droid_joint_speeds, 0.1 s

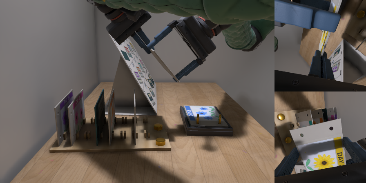R joints 28 27 -59 117 -4 -77 147, 702 2 1000, 76 11 -64, 63 11 77, 99. L joints 51 16 -58 77 93 -100 -21, 746 -71 1027, -56 -39 -73, 76 11 -64, 2. Torso joints 915. Base. Camera 732 635 1092, 6 -96 -26, -100 -6 -1

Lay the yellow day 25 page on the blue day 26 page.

[0.00, 0.00, 0.00, 0.00, 0.00, 0.00, 0.00, 0.23, -0.01, 0.00, 0.00, 0.00, 0.00, 0.01, 0.00, 0.82, 0.000, 0.000, 0.000, 0.00]
